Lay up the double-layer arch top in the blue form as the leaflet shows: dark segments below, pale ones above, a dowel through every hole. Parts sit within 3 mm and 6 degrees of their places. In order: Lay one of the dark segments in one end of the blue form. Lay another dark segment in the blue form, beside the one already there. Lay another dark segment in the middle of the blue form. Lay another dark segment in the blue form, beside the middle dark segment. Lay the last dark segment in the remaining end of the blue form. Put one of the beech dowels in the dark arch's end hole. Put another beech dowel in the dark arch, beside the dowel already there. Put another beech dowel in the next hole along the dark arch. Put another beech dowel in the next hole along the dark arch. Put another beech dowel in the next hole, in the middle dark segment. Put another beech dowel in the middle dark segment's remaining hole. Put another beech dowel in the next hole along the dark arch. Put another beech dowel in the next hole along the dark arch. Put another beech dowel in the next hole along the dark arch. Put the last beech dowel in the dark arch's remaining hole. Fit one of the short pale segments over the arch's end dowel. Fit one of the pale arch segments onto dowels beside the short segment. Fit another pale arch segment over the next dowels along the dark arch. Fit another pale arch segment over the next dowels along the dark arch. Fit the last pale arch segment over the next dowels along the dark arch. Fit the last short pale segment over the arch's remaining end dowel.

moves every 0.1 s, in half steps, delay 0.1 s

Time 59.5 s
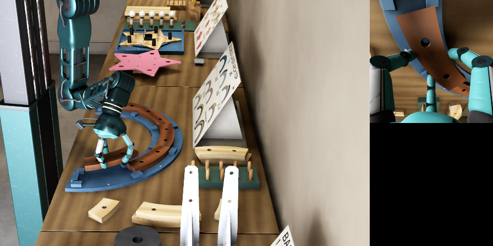C527 R445723614501600502558498581064t500461652i537521652m466519652e413692670

R481528471499526501500i489491497m508502499
R491522486499514501500i489491497m508502499
Ri489491497m508502499
Ri489492497m508502499
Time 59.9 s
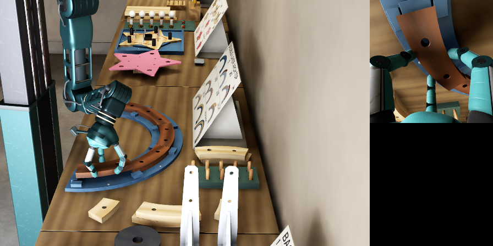C527 R442726610500600501568499573064t500461652i537521652m466520652e415693669

Ri489491497m508502499
Ri489491497m507502499
R503500500499498501500i489491497m507502499
R507502501i489491497m507502499
R506504500i489491497m507502499
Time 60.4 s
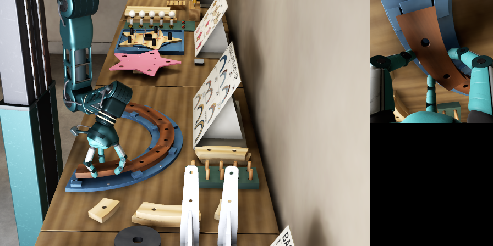C527 R443727610500600500567500574064t500461652i537521652m466520652e415693669

R503504500i489491497m507502499
R503506500i489491497m507502499
R501506501i489491497m507502499
R501506501i489491497m507502499
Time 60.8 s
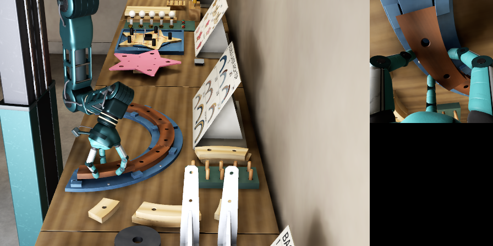C527 R443728610500600500568500574064t500461652i537521652m466520652e415693669

R501504501i489491497m507502499
R500508500i489491497m507502499
R500510500i489491497m507502499
R500512500i489491497m507502499
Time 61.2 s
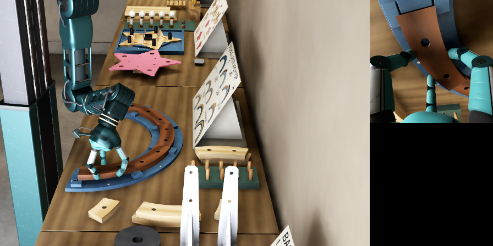C527 R443729610499600500567500574064t500461652i537521652m466520652e414693670

R500512500i489491497m507502499
R500510500i489491497m507502499
Ri489491497m507502499
R500502500i489491497m507502499
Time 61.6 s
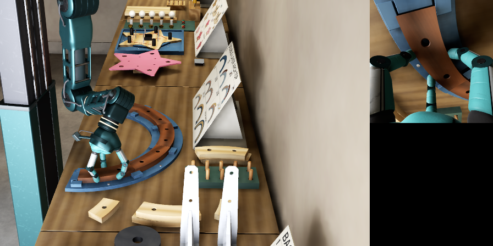C527 R443732610499600500567500574064t500461652i537521652m466520652e414692670

Ri490491497m507502499
Ri490491497m507502499
Rt500502499i493494498m505501499
R500502500t500501500i498498500m502500500
Rt500499500i501500500m499500500
Rt500498500m499501500
Rt500498500i501501500m498501500
R500496500t500497500i502501500m497502500
R500490500t500493500i505503500m493504500
R500478500t500491500i506504500m492505500
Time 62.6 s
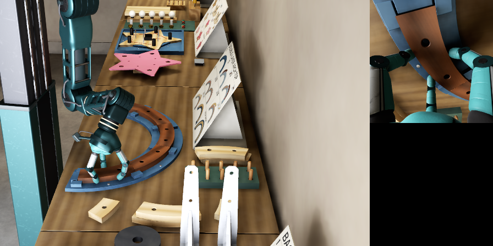C527 R443731610499600500568500574070t500458652i540523652m464521652e414692670

R500470500i504502500
R500466500i501501500
R500470500t500499501m499501501
R500482500
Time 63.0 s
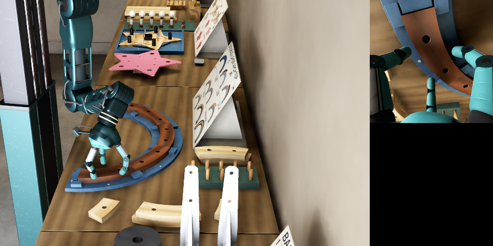C527 R443725610500600500568500574085t500450652i544525652m456525652e415693668

hold
hold
R501498499500498500500t500501500
R508482500500490500500t500506500i495497501m505497500
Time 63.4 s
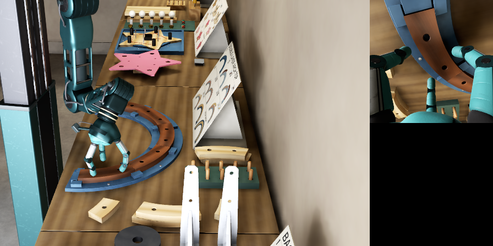C527 R444723610499600500567500575084t500450653i544525652m456525653e416693668

R520464502500480500500t500512500i490494501m510494500
R547458508499468501500t500512500i490494500m510494500
R575464513499458499500t500512500i489494500m511494500
R602476516500450500500t500513500i489494500m511494500
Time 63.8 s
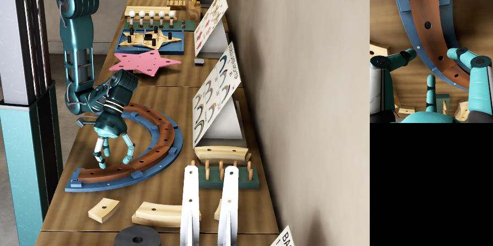C527 R452716611499600499550501586061t500463653i534520653m466520653e419693664

R617488519503446500500t500513500i489494500m511494500
R622496519503442500500t500506500i490494500m510494500
R622500519501442499500t500504500i495497500m505497500
R624500520501442499500t500503499i497498499m503498499
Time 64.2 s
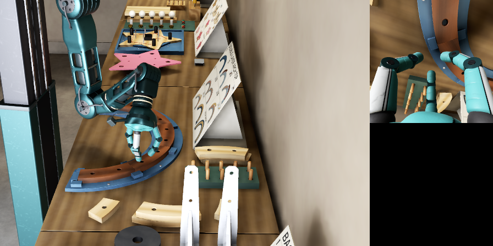C527 R480715615499600499507501600035t500474653i523513653m478513653e430693657

R624500520503442497500t500507498i494497497m506497497
R619500519503444497500t500501500i499499500m501499500
R612502518500448497500
R598504515500454497500
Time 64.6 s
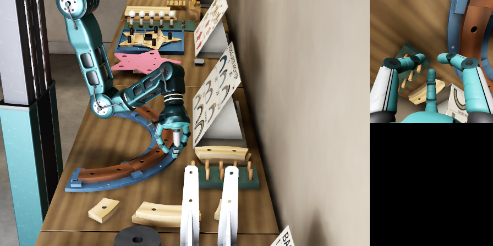C527 R504715619499600500469500595031t500477652i521512652m479512652e443690654

R580510512500462497500
R551520507501474499500
R527528503501484499500
R508520500500492497500
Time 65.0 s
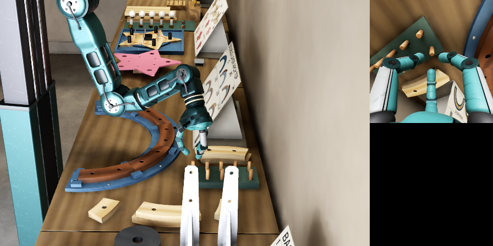C527 R513718621499600500454499589032t500476653i521512653m479512653e449688653

R500508500
hold
R500502500501500499500
hold
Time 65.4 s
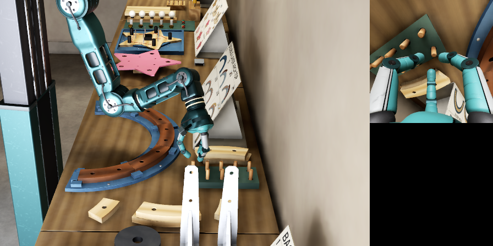C527 R514719621500600500453500588032t500476653i521512653m479512653e448689654

hold
R490504496500498500500t500503500i497498500m503498500
R484510493499498501500t500503499i497498499m503498499
R486518495499498501500t500506498i493496497m507496497
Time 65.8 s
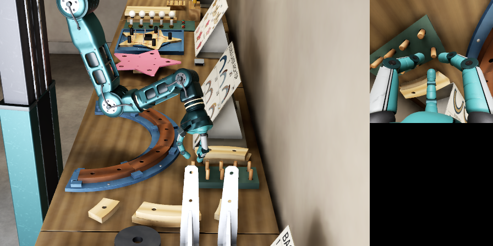C527 R512720620500600500452500588028t500478653i519511653m481511653e446689654

R494522497t500501500i499500500m501500500
R500526500t500503499i496498499m504498499
R500526500t500500501i501501501m499501501
R500520500t500501499i498499499m502499499
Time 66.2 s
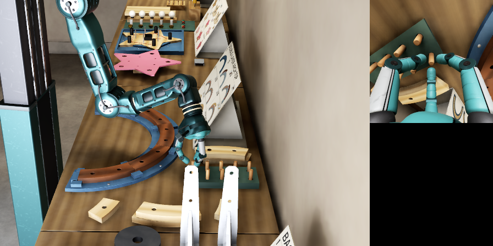C527 R511726620499600500451500587021t500481652i516509652m484509652e444690654

R500514500t500504499i495497498m505497498
Rt500501500i499500500m501500500
Rt500503500i497498499m503498499
Rt500497501i503502502m497502502
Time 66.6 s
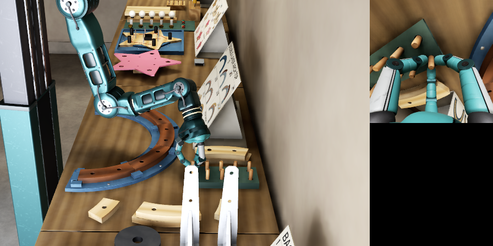C527 R511727620500600500451500587020t500481652i516509652m485509652e443690655

Rt500498501
Rt500501501i501501502m499500502
R500500500t500504501i497498501m503498501
hold
Rt500505500i495497500m505497500
Rt500506500i495497500m505497500
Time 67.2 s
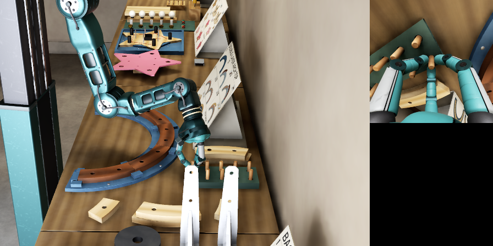C527 R511727620500600500451500587011t500487653i512507653m488507653e443690655

Ri495497500m505497500
Rt500502499i497498498m503498498
Rt500505497i493496495m507496495
Rt500506496i492495494m508495494
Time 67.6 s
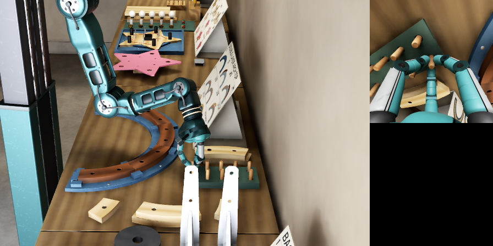C527 R511727620500600500451500587008t500488653i511506653m489506653e443690655

hold
Rt500505497i493496496m507496496
hold
hold
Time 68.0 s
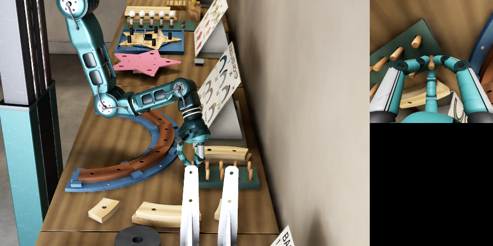C527 R511727620500600500451500587008t500488652i511506652m490506652e443690655

R500478500
R497454503500498500500
R489438520500490500500
R473438543501482501500
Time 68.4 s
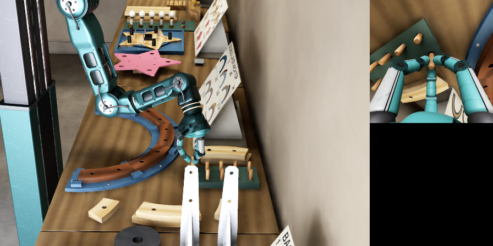C527 R511719621500600499449500586008t500488652i511506652m490506652e444690654

R454456572501474501500
R439480594500468500500
R431496606500466500500
R429500608501466501500
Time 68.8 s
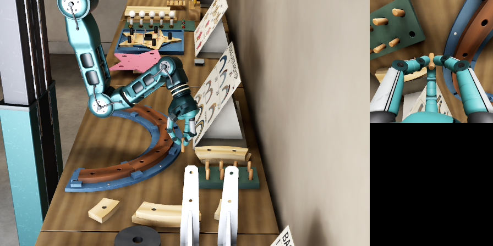C527 R498713641500600499430501572008t500488652i511506652m490506652e433692660

R431502608503464503500
R431502608503464503500
R431502608501466501500
R431502608501466501500
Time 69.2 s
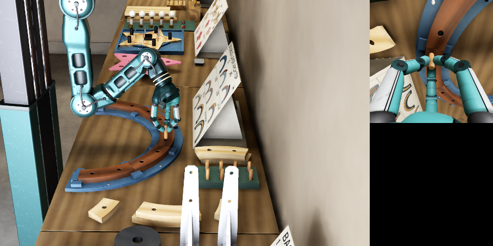C527 R486713661500600499416501555008t500488652i511506652m490506652e417693661

R431502608503466500500
R431500608504466501500
R431502608503464503500
R431502608501464501500
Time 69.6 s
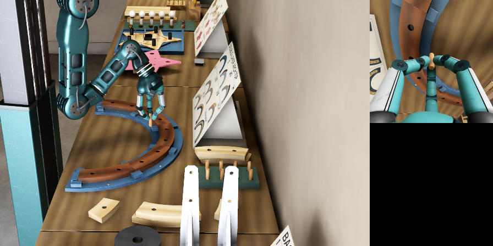C527 R470713686500600499404501529008t500488652i511506652m490506652e412692654

R431502608501466501500
R433500610503466503500
R431500611503466503500
R431502608501466501500
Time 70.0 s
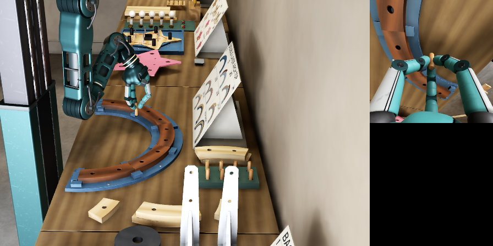C527 R456713708501600499400501505008t500488652i511506652m490506652e419693657

R430502610501464501500
R431500608503464503500
R433500607503466503500
R435500601501470501500
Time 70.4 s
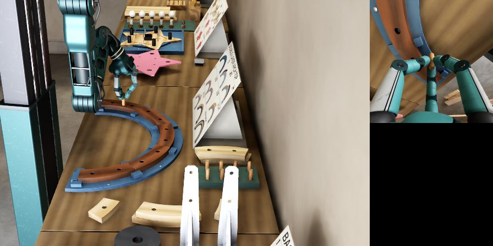C527 R444713727500600500401500484008t500488652i511506652m490506652e422693670

R443504590501472501500
R456508574501476501500
R470520549501484501500
R484526526501490501500
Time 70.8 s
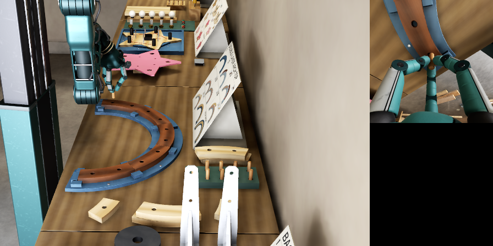C527 R434716743500600499406500467008t500488652i511506652m490506652e420691680

R493520510
R497508503501498501500
hold
hold
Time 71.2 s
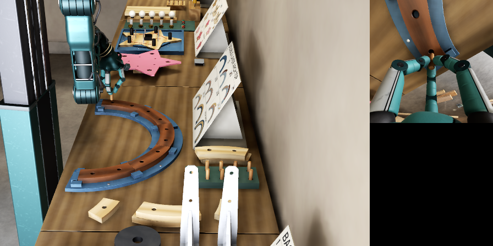C527 R433718743500600500406500465008t500488652i511506652m490506652e420691679

hold
R503504500
R504508498
R504512498
R501512499
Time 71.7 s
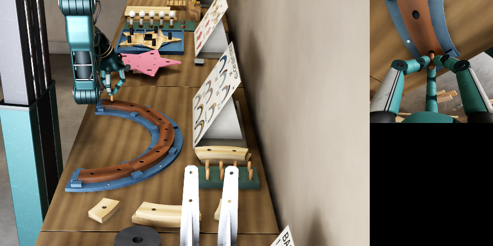C527 R434719743500600500406500465008t500488652i511506652m490506652e420692679

R500512500
R499512501
R500512500
R500512500
